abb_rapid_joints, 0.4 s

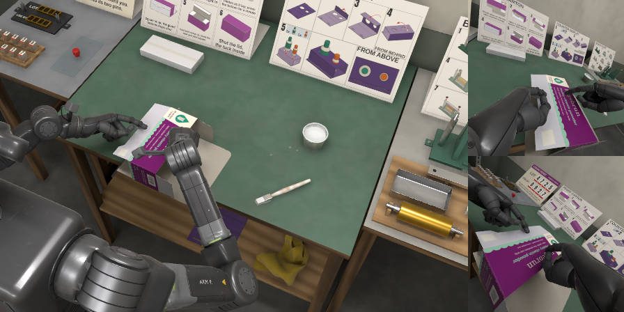R joints 32 26 -39 113 29 -71 26, 477 -61 885, 10 17 -98, 89 42 17, 0, tips 32 78 95, 29 110 122, 5 40 64, -10 38 59, -22 37 54. L joints 16 31 -24 111 54 -51 53, 455 69 889, -4 -83 -55, -99 -2 11, 0, tips 33 -78 94, 28 -110 122, 5 -40 64, -10 -38 59, -22 -37 54. Torso joints 311. Base. Camera -193 -522 1976, 54 24 -81, 42 -91 1
T_ROB_R: MoveAbsJ [31.8,26.2,-39.1,112.5,28.9,-70.9,25.8], vmax, fine, tool0;
T_ROB_R: g_MoveTo 0.0;
T_ROB_R: Set_thumb [32.3,78.0,94.6];
T_ROB_R: Set_index [29.0,110.0,121.8];
T_ROB_R: Set_middle [5.4,40.4,64.2];
T_ROB_R: Set_ring [-9.9,37.5,58.7];
T_ROB_R: Set_little [-22.3,37.1,54.2];
T_ROB_L: MoveAbsJ [15.6,30.6,-24.1,110.7,53.9,-51.3,53.2], vmax, fine, tool0;
T_ROB_L: g_MoveTo 0.0;
T_ROB_L: Set_thumb [32.8,-78.4,94.2];
T_ROB_L: Set_index [28.4,-110.1,121.6];
T_ROB_L: Set_middle [5.2,-40.2,64.0];
T_ROB_L: Set_ring [-9.7,-37.7,58.9];
T_ROB_L: Set_little [-22.0,-37.3,54.5];
Set_torso [310.7];
Set_base [0.0,0.0,0.0];

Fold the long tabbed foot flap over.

T_ROB_R: MoveAbsJ [32.0,26.1,-39.4,111.9,29.2,-71.7,25.7], vmax, fine, tool0;
T_ROB_R: Set_thumb [32.7,78.1,95.3];
T_ROB_R: Set_index [27.6,103.9,124.0];
T_ROB_R: Set_middle [5.4,40.4,64.1];
T_ROB_R: Set_ring [-9.8,37.9,59.1];
T_ROB_R: Set_little [-22.2,37.1,54.0];
T_ROB_L: MoveAbsJ [11.2,28.5,-25.1,103.4,66.7,-37.1,37.9], vmax, fine, tool0;
T_ROB_L: Set_thumb [33.4,-79.1,94.0];
T_ROB_L: Set_index [28.5,-110.1,120.6];
T_ROB_L: Set_middle [5.0,-40.5,64.7];
T_ROB_L: Set_ring [-9.7,-38.2,58.5];
T_ROB_L: Set_little [-21.7,-37.3,54.0];
Set_base [-0.1,0.1,0.0];
